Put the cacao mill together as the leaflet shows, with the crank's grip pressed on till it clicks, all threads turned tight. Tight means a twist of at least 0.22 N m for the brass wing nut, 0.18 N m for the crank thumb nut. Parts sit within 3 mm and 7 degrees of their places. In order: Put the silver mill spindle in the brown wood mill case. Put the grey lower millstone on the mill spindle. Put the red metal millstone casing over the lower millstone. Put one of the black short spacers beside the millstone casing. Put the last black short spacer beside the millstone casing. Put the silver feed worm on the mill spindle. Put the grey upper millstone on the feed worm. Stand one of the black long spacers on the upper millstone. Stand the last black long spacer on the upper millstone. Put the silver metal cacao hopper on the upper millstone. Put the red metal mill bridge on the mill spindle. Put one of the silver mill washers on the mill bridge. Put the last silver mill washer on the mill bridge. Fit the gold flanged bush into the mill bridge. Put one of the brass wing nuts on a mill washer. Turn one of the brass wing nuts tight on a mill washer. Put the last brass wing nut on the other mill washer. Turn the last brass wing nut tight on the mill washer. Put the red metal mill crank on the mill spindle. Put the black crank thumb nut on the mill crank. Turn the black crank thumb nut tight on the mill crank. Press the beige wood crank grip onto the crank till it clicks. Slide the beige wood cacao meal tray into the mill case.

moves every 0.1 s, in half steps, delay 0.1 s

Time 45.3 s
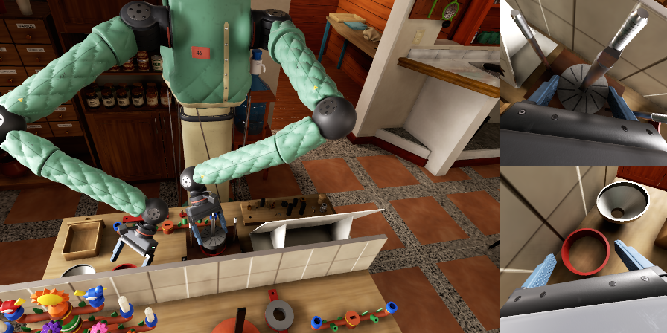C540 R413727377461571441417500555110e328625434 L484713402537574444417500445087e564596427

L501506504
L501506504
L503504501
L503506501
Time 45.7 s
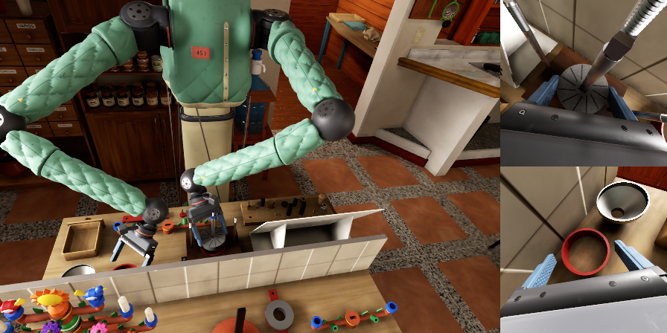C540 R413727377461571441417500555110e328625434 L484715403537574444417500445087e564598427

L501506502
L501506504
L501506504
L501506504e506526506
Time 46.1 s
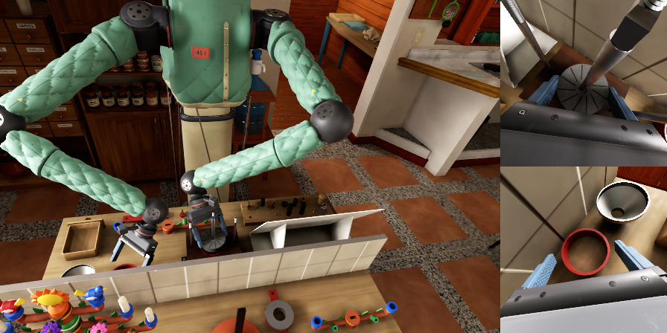C540 R413727377461571441417500555110e328625434 L484717402537574444417500445087e564599427

L501504504e513528508
hold
L501496502498500501500
hold
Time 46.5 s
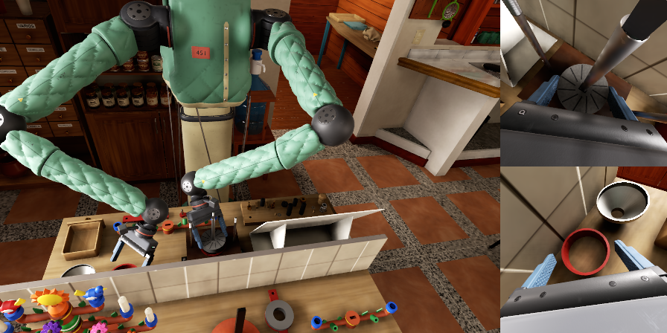C540 R413727377461571441417500555110e328625434 L484718403537574444417500445087e565603428

hold
R503520503 L501498502500500500511
R506544504e527518487
R506558504e535514478
R501550497e534506476
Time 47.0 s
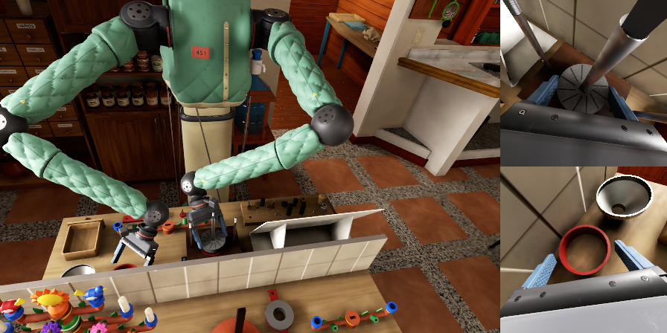C540 R414733378461571441417500556110e332627433 L484718403537574444417500445098e565603428

R495534491e522504484
R492514488
R489502487
R489496487
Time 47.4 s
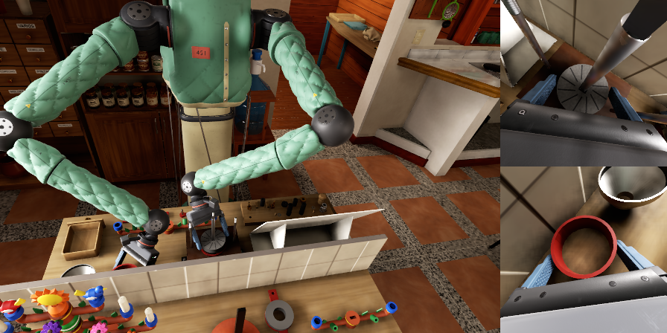C540 R412740375461571441417500556110e334627431 L484718402537574444417500445098e565603428

R493494492
hold
hold
R503498503500500500487
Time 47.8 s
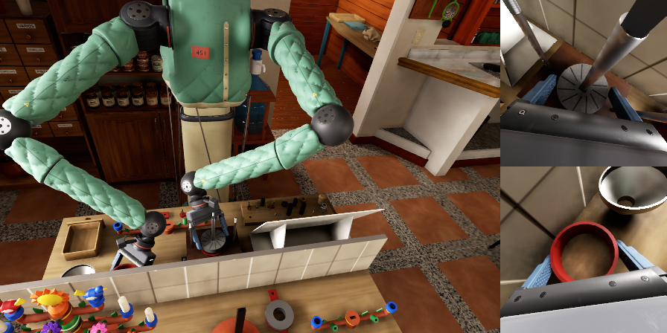C540 R411739373461571441417500556110e333627431 L484718403537574444417500445098e565603428

hold
hold
R501496502 L501496502
hold
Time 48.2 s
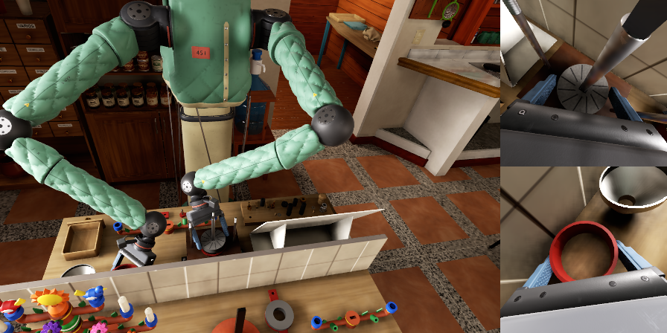C540 R411740373461571441417500556107e333627431 L484718402537574444417500445098e565603428

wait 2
R501476502 L501480502
R501454502 L501460502
R503432501e486468496 L501436502
R501420504e484464497 L501422504
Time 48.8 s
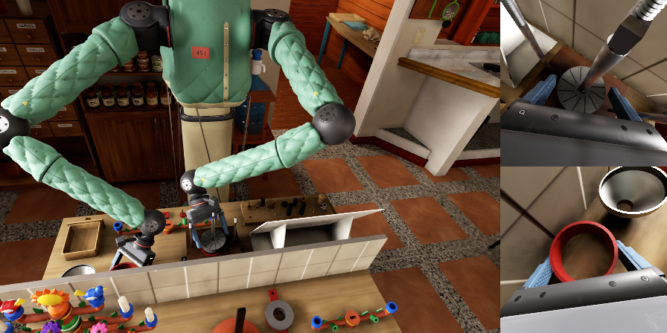C540 R411734373461571441417500555107e330623432 L484713402537574444417500445098e567598428

R501402502e479456498 L501404504
R501390504e475454502 L501392502
R503378501e473448502 L503378501
R503376501e476450503 L506378504
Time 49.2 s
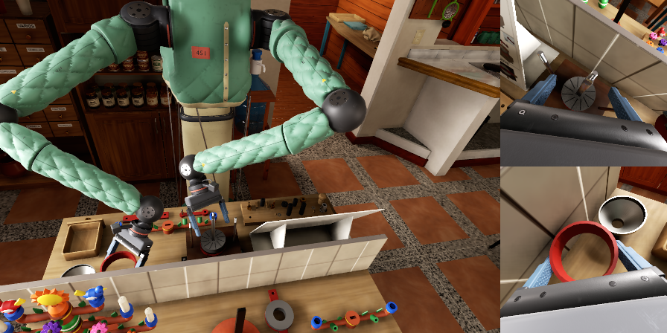C540 R411714374461571441417500555107e324613433 L484693402537574444417500445098e571584428

R501378502e478448503 L523398520500494500500
R503386503e482452502 L544426534503486501460
R514408506500496500500 L563454547503482501460
R529424512500492500500 L576472555503478501460
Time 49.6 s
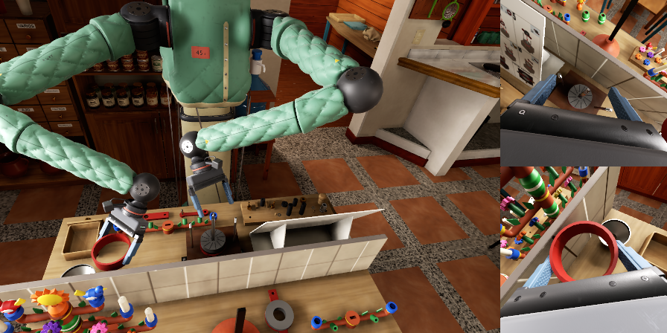C540 R411691374461571441417500555107e319603434 L490675407540575447420500440098e581574432

R551440521498486501500 L589500568503474501460e566510529
R570450528498480501500e526490475 L598520576503470501465e570526534
R586462533500474500500e538494467 L606534582503468503500e579538542
R601470539500468500500e547498462 L609540585503466503500e585542548
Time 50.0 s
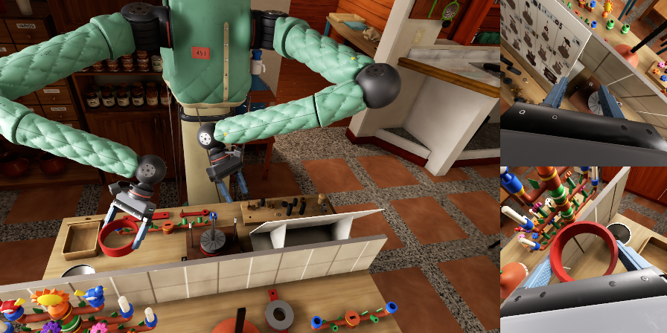C540 R422680378468571437411500545107e323600430 L508675421548576457433500426042e596577439

R611476546500466500500e556506457 L610544587503466503500e587544556
R618476548498464501500e561508455 L608544587503466503500e588542560
R621478550500462500500e569506453 L610544587501466504500e590538572
R619478550500462500500e573502453 L610544587501466504500
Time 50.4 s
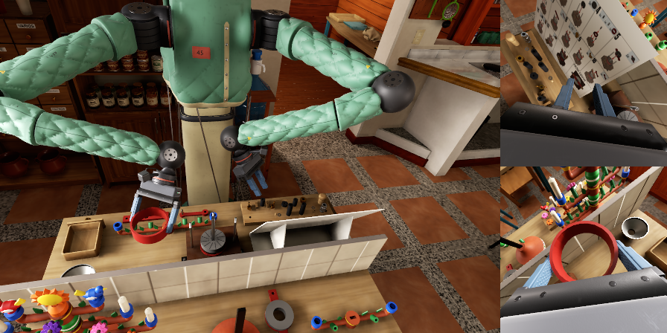C540 R445675387485571431402500522107e335601421 L530685438554579470452500412036e615586453

R617482551500464500500e576504455 L605542584501468504500
R617486551500464500500e578506456 L605546584503468503500
R607490546500466500500e574506462 L605552584503468503500
R587492537500474500500e562506470 L596556578501470504500
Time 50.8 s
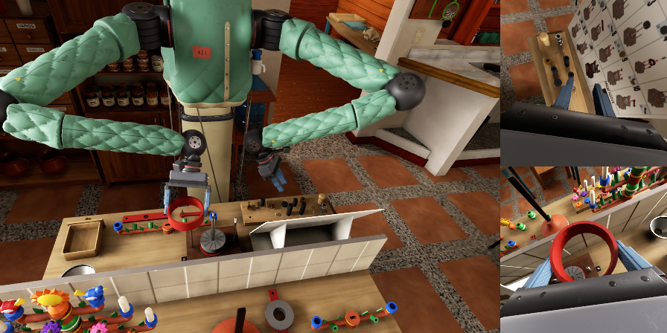C540 R467673396501571429400500499107e347602414 L550693453557580483471500404036e629590467

R566498529499480498500e546508479 L578564565501474502500
R547502523499484498500e536508487 L555568547501482502500e539550569
R525504513500490500500 L536568533500488500500e530562562
R513504508500494500500 L527568527500490500500
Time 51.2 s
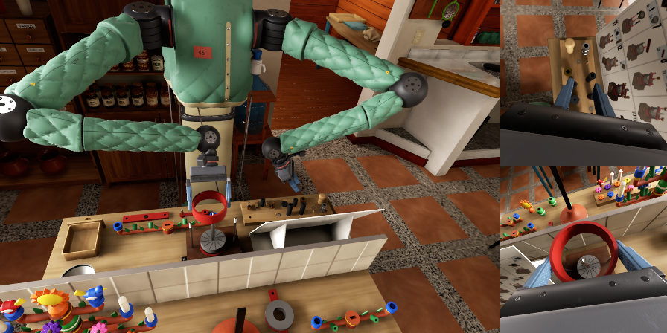C540 R483673402513571430402500482107e358603409 L568708467557582494490500401036e643601488

R504504505 L515552514500494500500
R499504503 L504538505
L498524501
L497518503e497522505
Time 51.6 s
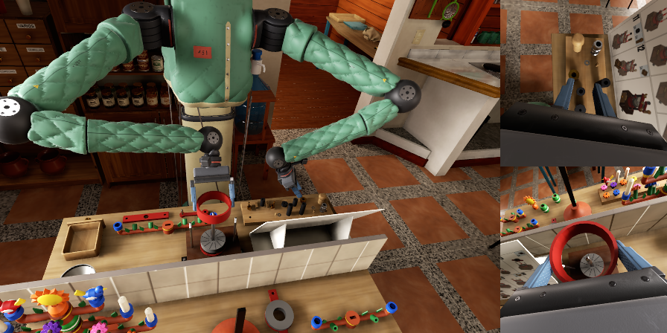C540 R484674403514571431402500480107e359604409 L571719469557582496494500400036e643607490

L499508503e501516508
L499502503e501508504
hold
hold
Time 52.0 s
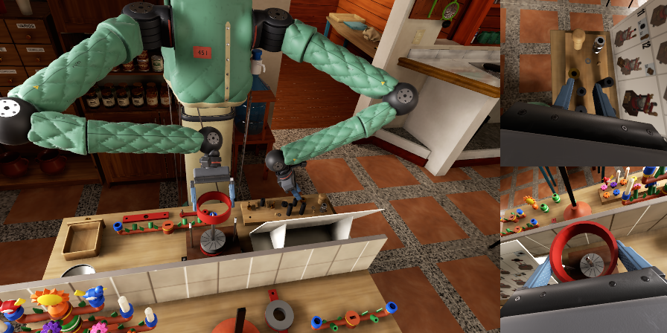C540 R484674403514571431402500480107e359604409 L571721469557582496494500400036e643609492

hold
hold
R494498502 L496496501
R492498502 L494496500
hold
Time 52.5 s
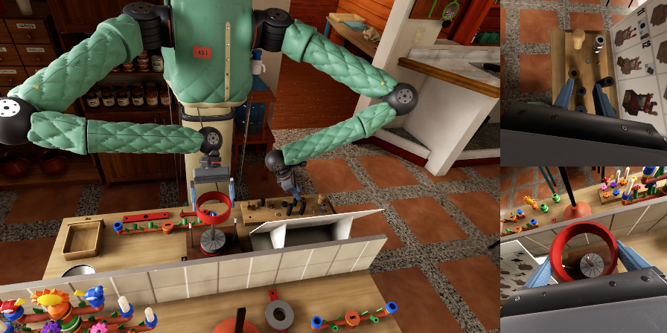C540 R484674402514571431402500481107e358604409 L570721469557582496493500400036e643609491

hold
hold
hold
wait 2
R497520503
